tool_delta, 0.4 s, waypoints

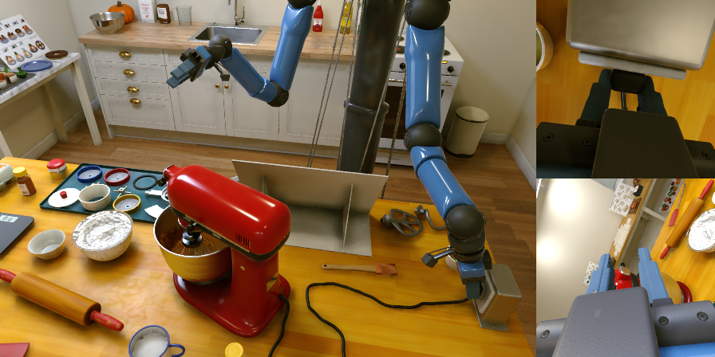R -261 404 1013, -50 14 -85, -48 78 41, 30. L 511 769 582, 34 94 -6, -17 0 -99, 33. Base. Camera 837, 0 60 80, 100 -1 0

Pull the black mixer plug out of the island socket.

R501501500 L458512487500500500467 B500500499
